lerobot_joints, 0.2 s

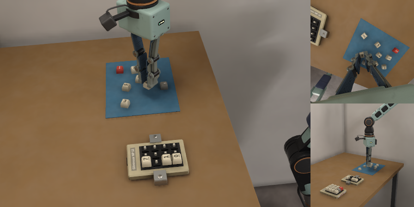R joints 24 51 32 90 -33 49 -23, 582 -17 64, 0 0 -100, 70 -72 0, 14. Torso joints 426. Base. Camera 592 695 590, -3 -76 -65, -100 7 -4
{"j1.pos": 23.6, "j2.pos": 51.4, "j3.pos": 32.2, "j4.pos": 89.6, "j5.pos": -33.4, "j6.pos": 48.8, "j7.pos": -23.0, "grip.pos": 10, "t1.pos": 425.7, "forward.pos": 0.0, "left.pos": 0.0, "turn_left.pos": 0.0}

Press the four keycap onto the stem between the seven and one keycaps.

{"j1.pos": 15.7, "j2.pos": 49.5, "j3.pos": 29.8, "j4.pos": 89.1, "j5.pos": -29.4, "j6.pos": 49.5, "j7.pos": -7.9, "grip.pos": 9, "t1.pos": 425.6, "forward.pos": -0.1, "left.pos": 0.0, "turn_left.pos": 0.0}
